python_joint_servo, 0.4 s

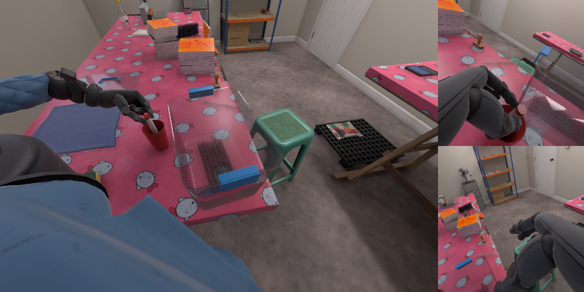R joints 116 30 -44 118 -95 89 -76, 430 -11 478, -3 73 -68, 100 6 2, 96, tips 17 -13 122, 29 106 124, 6 107 125, -18 107 121. L joints 96 120 -99 113 148 -49 -10, 360 452 139, 2 -82 -57, -99 -10 10, 4, tips 16 -30 123, 24 -57 125, 6 -45 64, -14 -42 57. Torso joints 215. Camera 179 45 469, 51 36 -78, 57 -82 0
right.servo_j([2.018, 0.523, -0.765, 2.055, -1.657, 1.556, -1.324])
right.gripper.move(0.096)
right.move_thumb(0.017, -0.013, 0.122)
right.move_index(0.029, 0.106, 0.124)
right.move_middle(0.006, 0.107, 0.125)
right.move_ring(-0.018, 0.107, 0.121)
left.servo_j([1.677, 2.092, -1.730, 1.970, 2.586, -0.862, -0.180])
left.gripper.move(0.004)
left.move_thumb(0.016, -0.030, 0.123)
left.move_index(0.024, -0.057, 0.125)
left.move_middle(0.006, -0.045, 0.064)
left.move_ring(-0.014, -0.042, 0.057)
torso.move(0.215)

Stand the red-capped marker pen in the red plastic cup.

left.servo_j([1.684, 2.083, -1.771, 1.962, 2.591, -0.843, -0.214])
left.gripper.move(0.000)
left.move_thumb(0.018, -0.037, 0.121)
left.move_index(0.024, -0.051, 0.123)
